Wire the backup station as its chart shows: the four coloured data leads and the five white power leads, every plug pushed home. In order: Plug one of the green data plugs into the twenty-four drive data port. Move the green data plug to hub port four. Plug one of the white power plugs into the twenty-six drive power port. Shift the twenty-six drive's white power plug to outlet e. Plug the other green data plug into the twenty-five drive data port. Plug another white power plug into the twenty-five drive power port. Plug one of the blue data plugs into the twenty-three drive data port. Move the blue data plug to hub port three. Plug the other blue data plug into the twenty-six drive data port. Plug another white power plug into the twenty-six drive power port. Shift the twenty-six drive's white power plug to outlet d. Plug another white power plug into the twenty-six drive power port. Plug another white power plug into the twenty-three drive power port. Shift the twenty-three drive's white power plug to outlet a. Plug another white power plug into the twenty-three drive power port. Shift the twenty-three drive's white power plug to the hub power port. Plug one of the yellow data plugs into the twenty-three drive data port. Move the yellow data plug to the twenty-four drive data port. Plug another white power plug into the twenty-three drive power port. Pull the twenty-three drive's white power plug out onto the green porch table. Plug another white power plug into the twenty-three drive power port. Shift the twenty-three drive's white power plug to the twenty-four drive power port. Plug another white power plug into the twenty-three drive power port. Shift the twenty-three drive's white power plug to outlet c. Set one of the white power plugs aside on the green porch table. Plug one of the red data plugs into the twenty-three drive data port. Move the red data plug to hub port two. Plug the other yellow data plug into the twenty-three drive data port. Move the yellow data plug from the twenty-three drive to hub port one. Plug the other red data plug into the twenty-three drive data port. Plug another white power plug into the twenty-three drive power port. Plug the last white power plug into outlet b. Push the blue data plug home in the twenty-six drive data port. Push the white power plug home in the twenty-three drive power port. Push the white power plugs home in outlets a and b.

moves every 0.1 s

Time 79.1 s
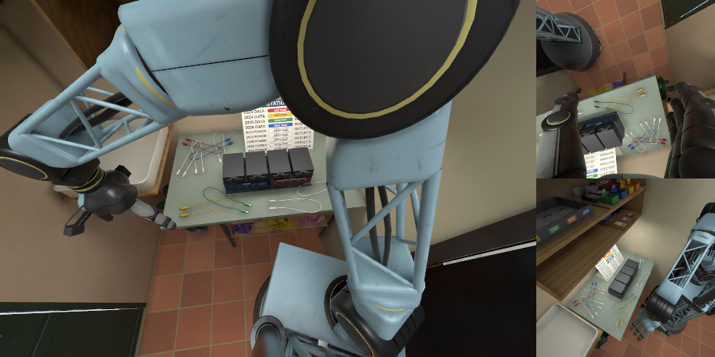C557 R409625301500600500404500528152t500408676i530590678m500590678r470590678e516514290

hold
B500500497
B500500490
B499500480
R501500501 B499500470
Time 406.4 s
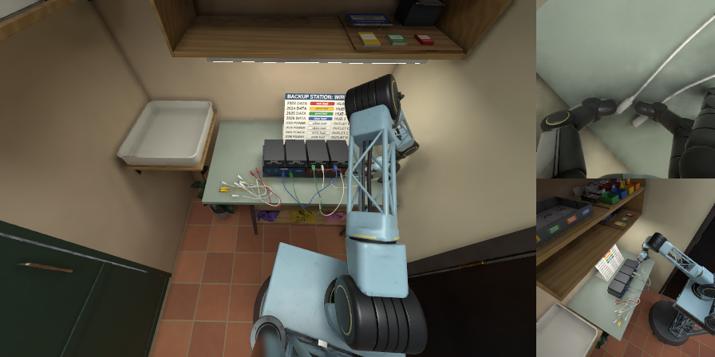C557 R649722397500600500416500555026t500475658i530625657m500524660r470625657e569578363

hold
Rt500501500
Rt500505500m500496500
hold
R500501499m500495500
Rt500503500m500495500
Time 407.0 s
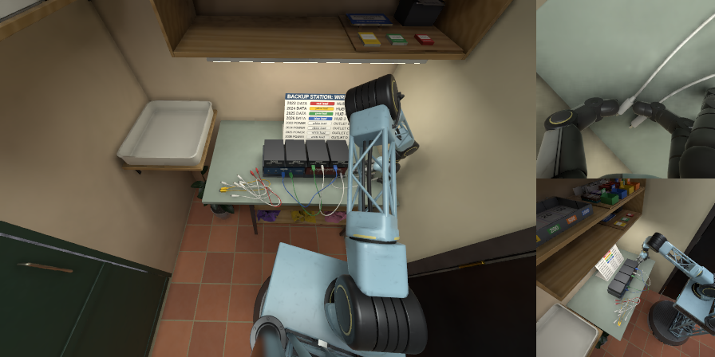C557 R649722397500600500416500555018t500479658i530625657m500520660r470625657e569578363

hold
Rt500503500m500496500
Rt500503500m500495500
Rt500503500
Rt500499500m500500501
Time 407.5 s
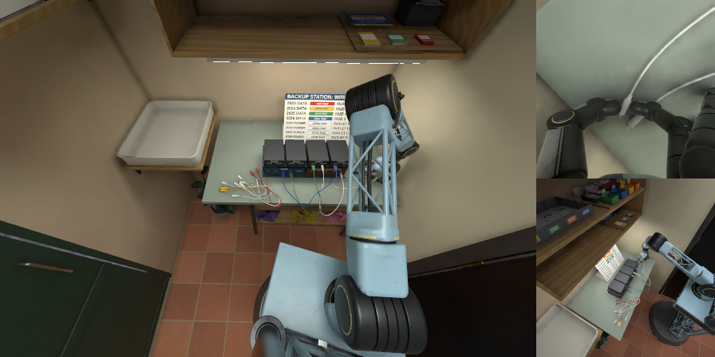C557 R649722397500600500416500555010t500482658i530625657m500515660r470625657e569578363

Rt500505497i500497502m500491495r500497503
Rt500512493i500494505m500480488r500494505
Rt500519489i500493506m500471480r500493506
Ri500492506r500492506
R500500500499500500500t500517490i500492506m500474482r500492506
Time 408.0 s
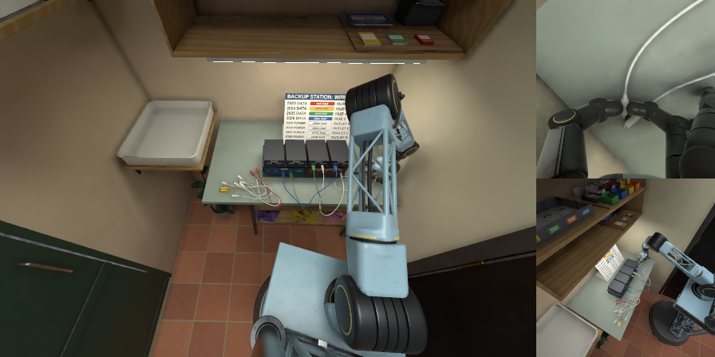C557 R649722397500600501416499555003t500485656i530620661m500511658r470620661e570578362

Rt500518490i500492506m500473482r500492506
Ri500492506m500473481r500492506
Rt500518489i500492506m500472480r500492506
hold
R500500500500500500500t500518489i500492505m500471480r500492505
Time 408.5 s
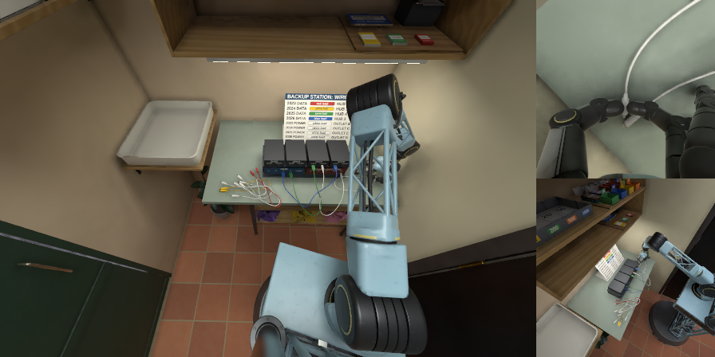C557 R649721397498600501416498555003t500486657i530615665m500511659r470615664e570577362

R501499500499500499500
R502497499i500492505r500492505
R501492499t500519488i500492505m500471479r500492505
R501487499499500498500
R500481499i500492505r500492505
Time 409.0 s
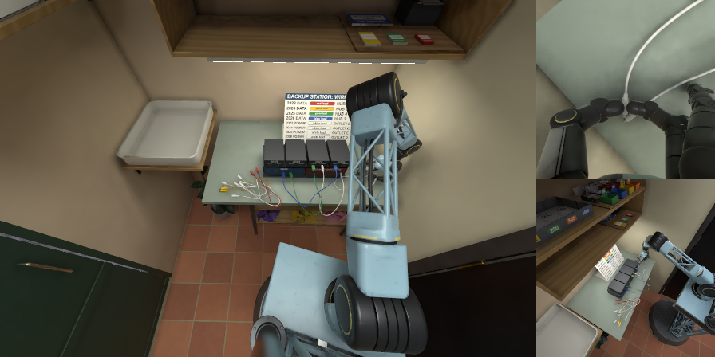C557 R649718397499600500416499555002t500486657i530605671m500511660r470605671e569576362

R499478500i500492504r500492504
R499484501r500492504
R500493500
Ri500496501r500496502
hold
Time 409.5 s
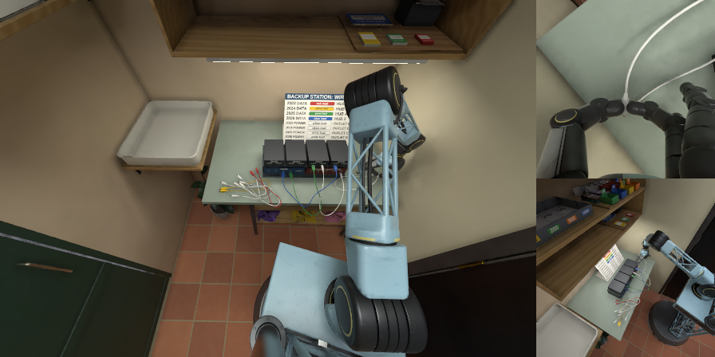C557 R649712397500600500416500555002t500486658i530596676m500511660r470596676e566572360

Ri500507497r500507496
Ri500518490r500518490
Ri500518490r500518489
Ri500517488r500517488
Ri500515489r500516488
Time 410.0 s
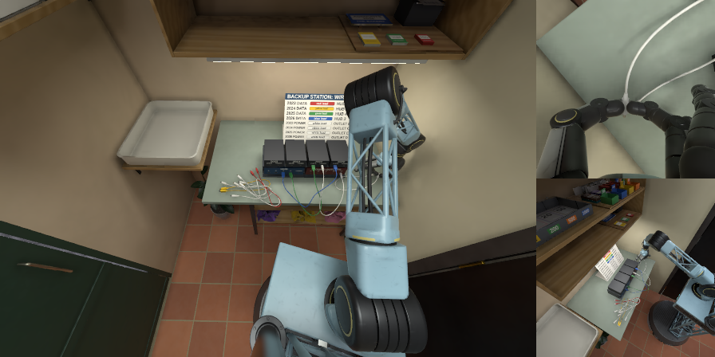C557 R649712397500600500416500555002t500486658i530613666m500511660r470613666e567572360

Ri500512491r500511492
Ri500508494r500507494
Ri500504496r500503497
hold
hold
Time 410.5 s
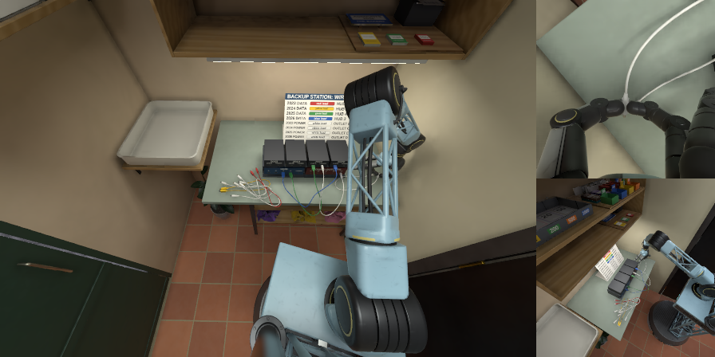C557 R649712397500600500416500555002t500486658i530623658m500511660r470626656e567572360

R499491499
R497481499501501500500
R495470497504503500500
R494465495507506501500
R494458493509508502500
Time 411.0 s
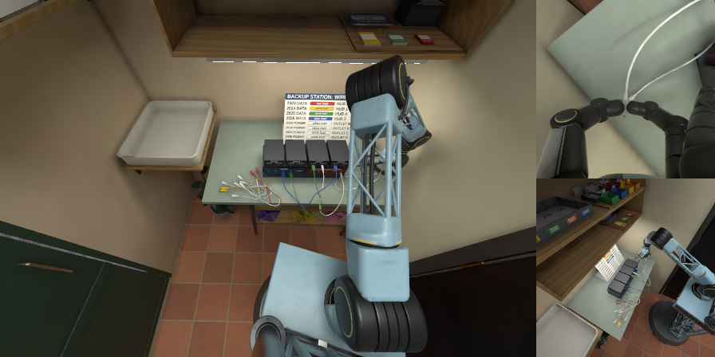C557 R648701396500600505419497558002t500486658i530621660m500511660r470626655e564563356

R494454491511509502500e499452469
R494451489510508501500e497451466
R494451488508506501500
R493451489507503501500
R492452489506501500500
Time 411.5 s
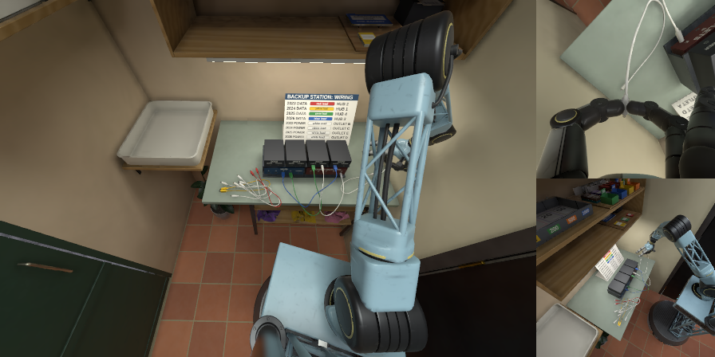C557 R644677391499598522426485566002t500486658i530621660m500511660r470626655e562539339

R492451489504499499500
R492452491503497499500
R491452494501492498500
R490452496500487496500
R488453501497481495500
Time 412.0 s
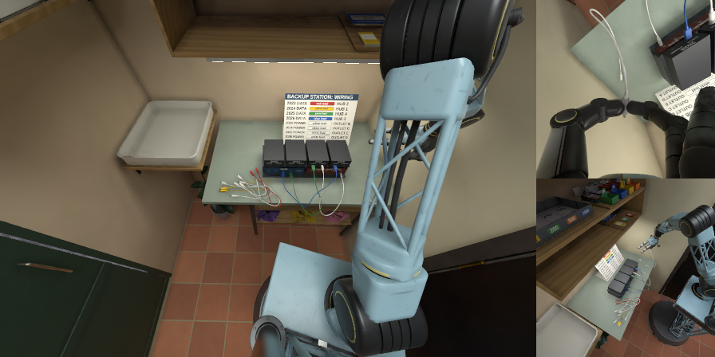C557 R640655387500596527421483559002t500486658i530621660m500511660r470626655e554523322

R487457506495476494500
R489463508494475494500
R490468507494476495500
R492472504494479496500
R494475502494482496500
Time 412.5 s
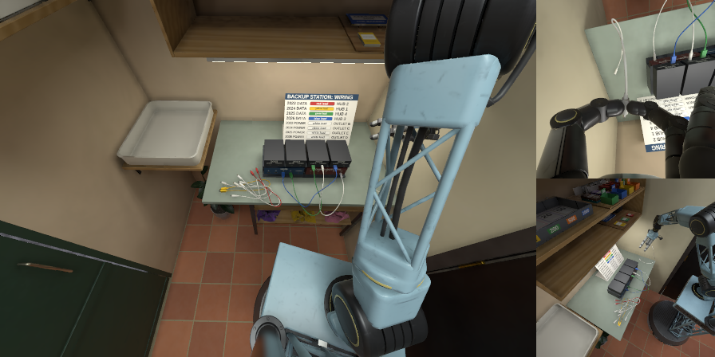C557 R634634389500598519402496521002t500486657i530621660m500511660r470626655e550518313

R495479501495485497500e500495492
R496483500496489498500
R498490499498494499500
R499497501499498500500
hold
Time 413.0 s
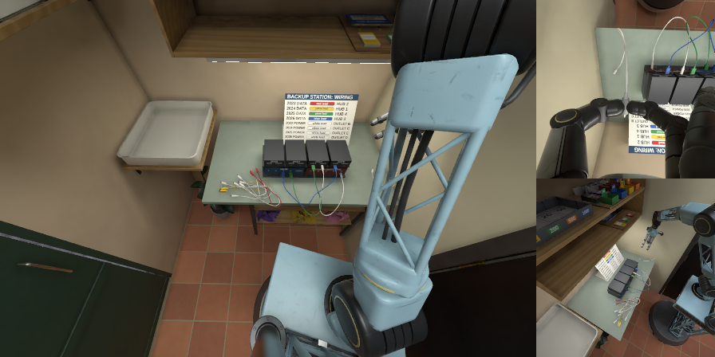C557 R632627389501599514400500504002t500486657i530621660m500511660r470626655e550516310

hold
hold
hold
hold
hold
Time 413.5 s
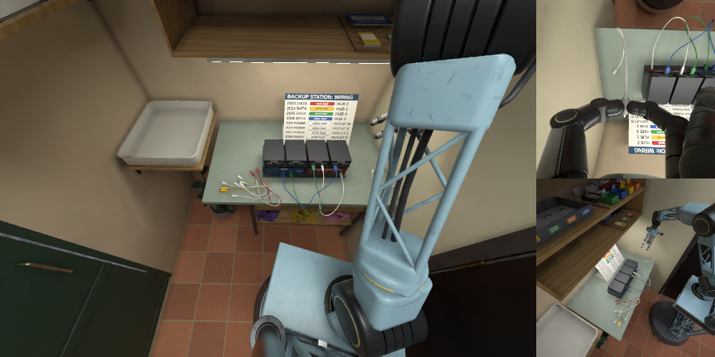C557 R632627389501599514400500504002t500486657i530621660m500511660r470626655e550516311

hold
hold
hold
R494509495499500499500
R487520490497500498500
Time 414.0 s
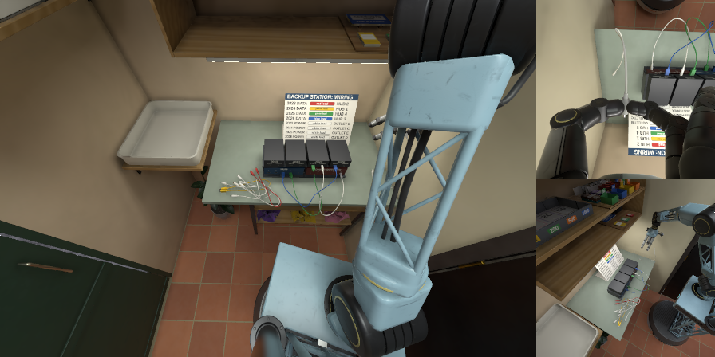C557 R632628388501599513400500504002t500486657i530621660m500511660r470626655e549516310

R479532487495499496500
R475539486492499496500
R471548486490500498500
R468553488489501502500
R467557490491501507500
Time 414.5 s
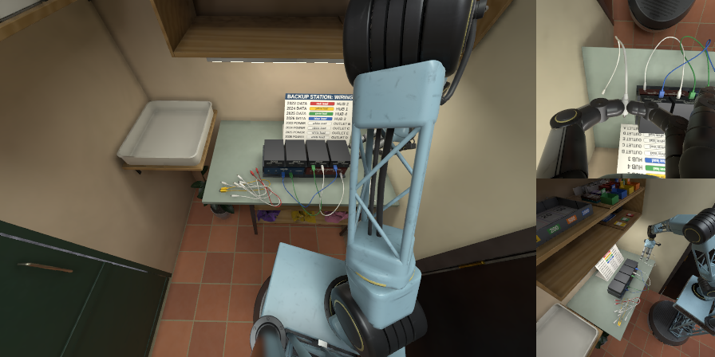C557 R617652381503600498400503504002t500486657i530621660m500511660r470626655e540522318

R469558491494500512500e511520528
R471559492497500517500e527518528
R473559494500500521500e536522531
R476555499502500524500e535530536
R479550502504500525500e539536537
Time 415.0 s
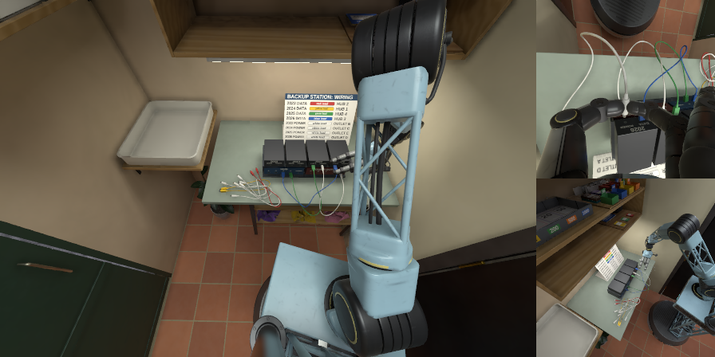C557 R602682378471596494404472504002t500486657i530621660m500511660r470626655e550534334

R486542509504499523500e543536533
R492535515504499520500
R497526520503500513500
R499519521502500506500
R500510515502500502500
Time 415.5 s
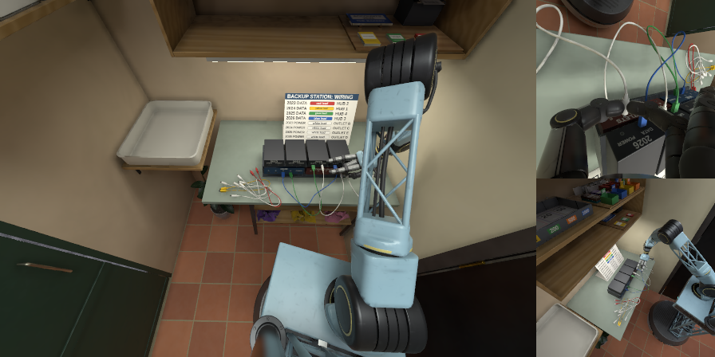C557 R598695385450587497413450501002t500486657i530621660m500511660r470626655e565550348

hold
hold
hold
hold
hold
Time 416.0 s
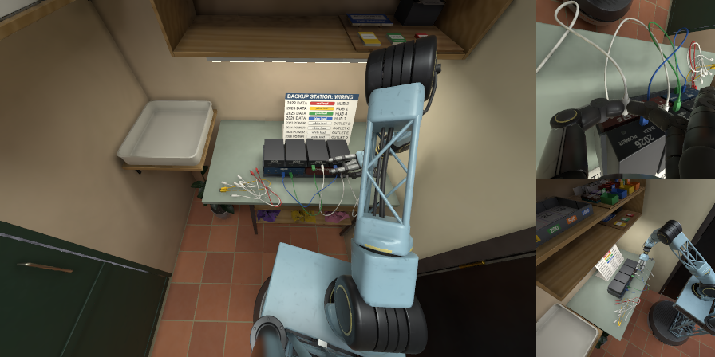C557 R598697387450587498413450501002t500486657i530621660m500511660r470626655e567552348

hold
R500500515499500500500
R500500528498499500500
R500501524
hold
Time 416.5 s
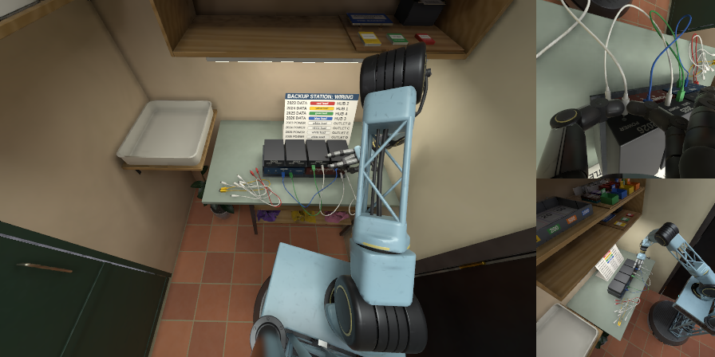C557 R598697395450586496413450501002t500486657i530621660m500511660r470626655e566555351

hold
hold
hold
hold
hold
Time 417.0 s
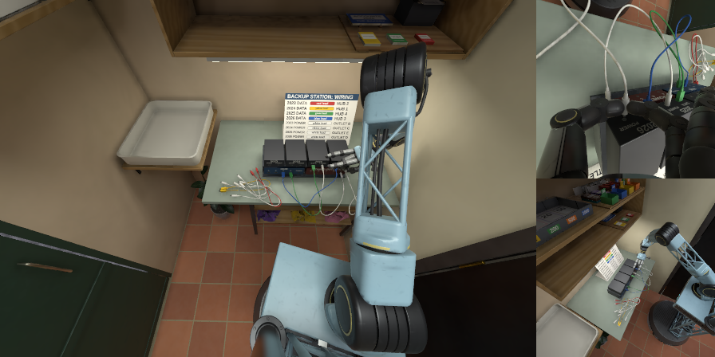C557 R598697395450586496413450501002t500486657i530621660m500511660r470626655e566555351

R500500501
R500501502499499500500
R500501503498499500500
R500500505
R500500506
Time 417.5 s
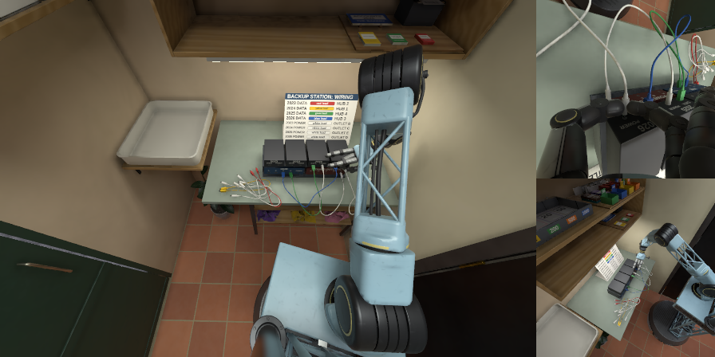C557 R598697396450586494413450501002t500486657i530621660m500511660r470626655e566557352

R500500506
R500501507
R500502507
R500501508
R500501508
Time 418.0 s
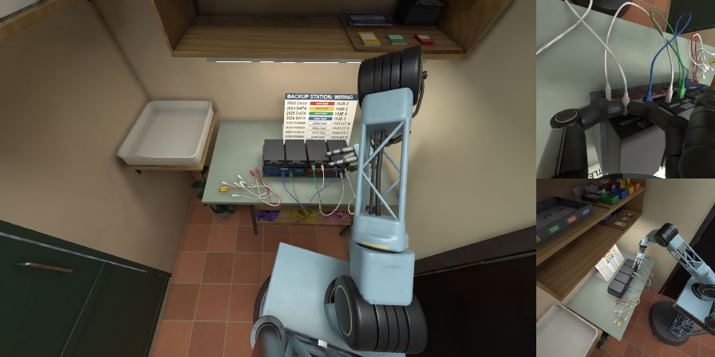C557 R598696398450586494413450501002t500486657i530621660m500512660r470626655e566557353

R499502509
R499502509
R500501509
hold
R500501508
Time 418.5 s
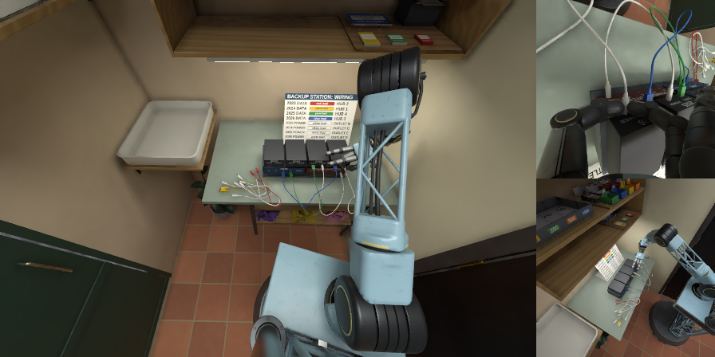C557 R598697399450586494413450501002t500486657i530621660m500512660r470626655e566558354

R499501506
R499501503
R499501502
R499501501
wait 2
Rt500513492i500504496m500479487
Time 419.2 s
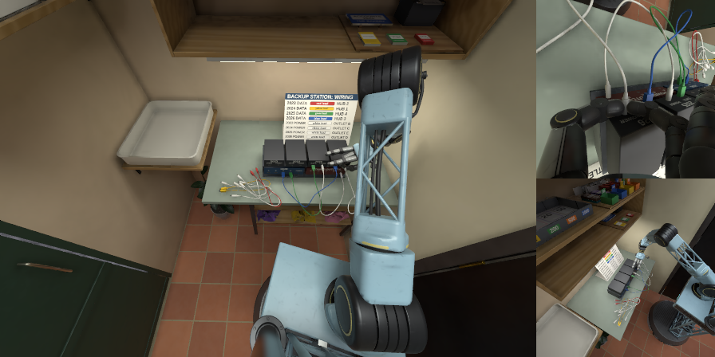C557 R598696398450586495413450501002t500486657i530621660m500512660r470626655e566557353

Rt500503499i500501499m500494498
Rt500499500i500501500m500499500
Ri500501499m500501500
Rt500499499
Rt500499500i500500501m500501500
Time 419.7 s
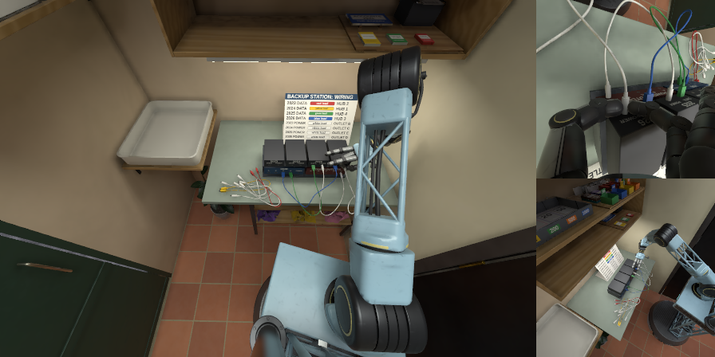C557 R598697398450586494413450501006t500484658i530621660m500513660r470626655e566558353

Rt500496500i500501500m500503500
Rt500492500i500501499m500508499r500499501
Rt500489500i500503498m500511499
Rt500493500m500507500
Rt500497500i500503498m500503500r500499501
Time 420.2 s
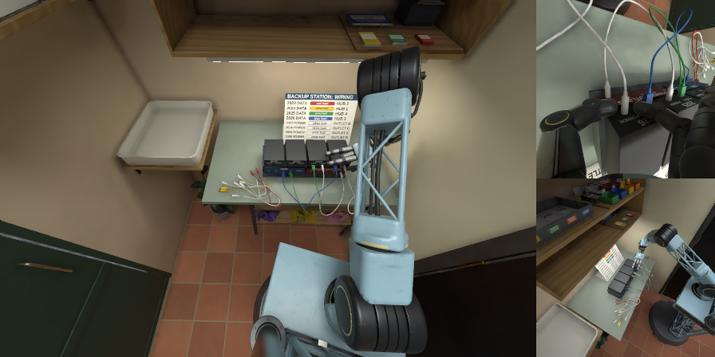C557 R598697399450586494413450501025t500475658i530624658m500523660r470625656e566558353

Rt500501500
Rm500499500
hold
R501499500
R502497499
R504494498
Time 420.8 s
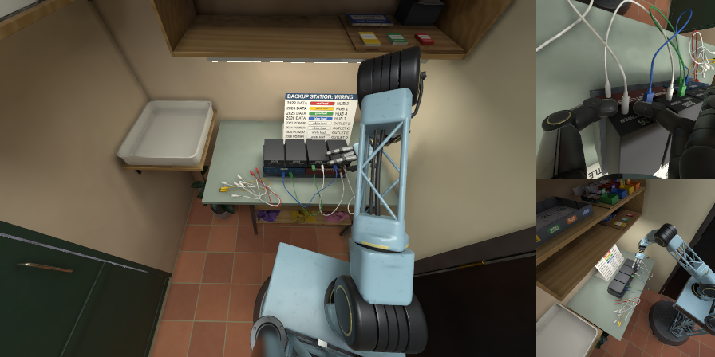C557 R598697398450586494413450501023t500476658i530624657m500522660r470625657e566558353

R506490497
R508485497
R511480496
R512479495
R508487497
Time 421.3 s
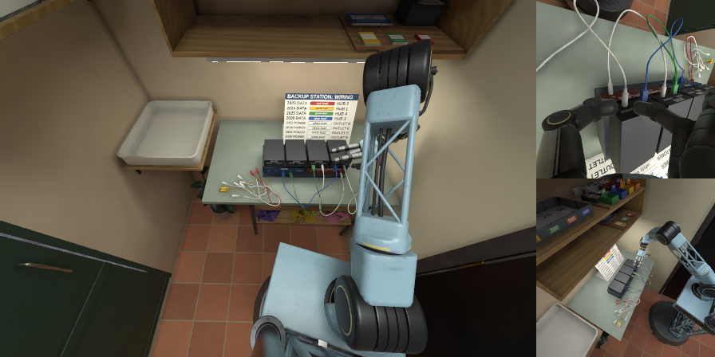C557 R603688397450586494413450501022t500476658i530624657m500522660r470625657e567553350

R503495499
hold
hold
Rt500499501m500501501
Rt500489511m500511510
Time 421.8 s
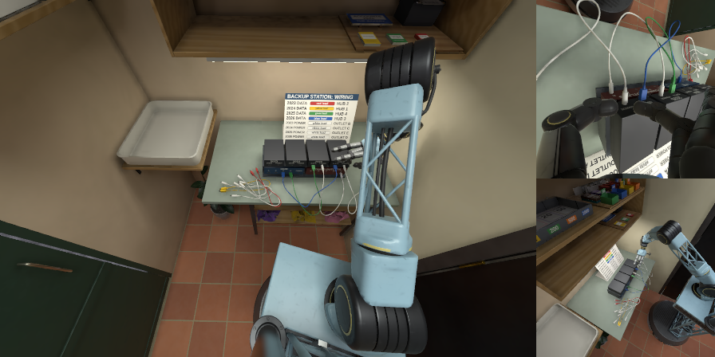C557 R603687396450586494413450501023t500476658i530624657m500522660r470625657e567553349

Rt500466521m500534520
Rt500446519m500555518
Rt500442509m500551509
Rt500462500
Rt500478496m500519497
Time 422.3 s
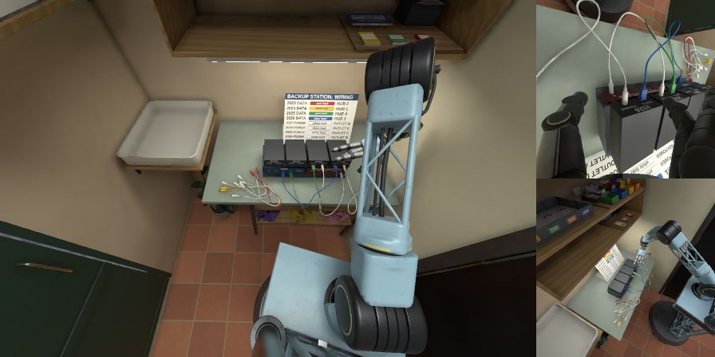C557 R603687396450586494413450501142t500416679i530624657m500581680r470625657e567553349

hold
Rt500495498
Rt500501498m500500498
Rt500506501m500486504
Rt500528508m500480506
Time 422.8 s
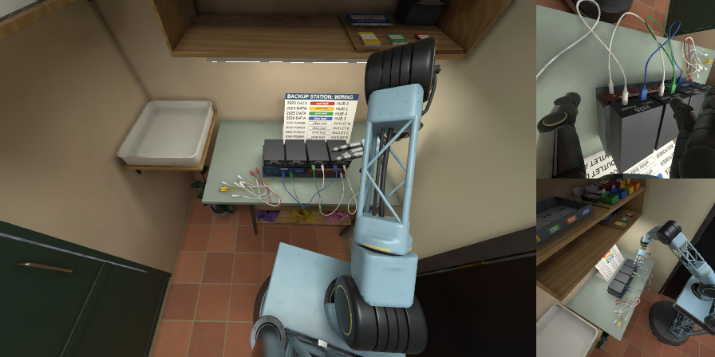C557 R603687396450586494413450501152t500410676i530624657m500589678r470625657e567553349

Rt500531508m500480505
Rt500527507m500480504
Rt500517503m500480503
Rt500512501m500480502
Rm500480501
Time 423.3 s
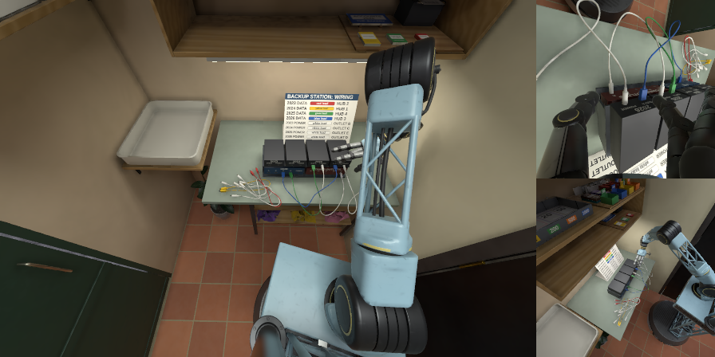C557 R603687396450586494413450501091t500442685i530624657m500556685r470625657e567553349

Rt500508499m500485500
Rt500509498m500489499
Rt500510497m500493498
Rt500511497m500495498
Rt500512496m500495498
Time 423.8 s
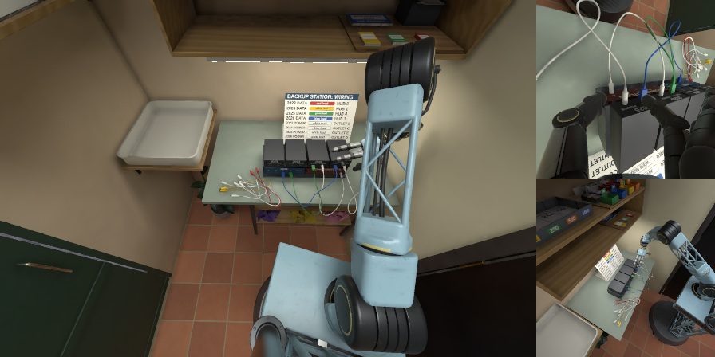C557 R603687396450586494413450501059t500455682i530624657m500538684r470625657e567553349

R500500499501500500500t500524494m500481494
R499500498505501499500t500517495m500485495
R498499496510503499500m500490496
R497498495515506499500
R497498494518508498500t500501499
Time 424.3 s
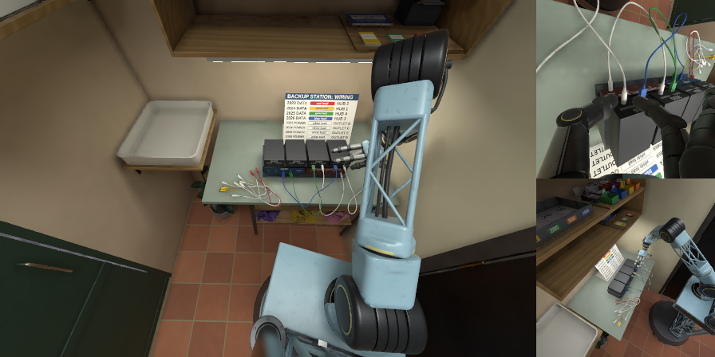C557 R603687395451587507413451498024t500475677i530624657m500523678r470625657e568547345

R495498493520509497500
R493498492521510496500
R493500492521510496500
R495502493519509496500
R496504495517508495500
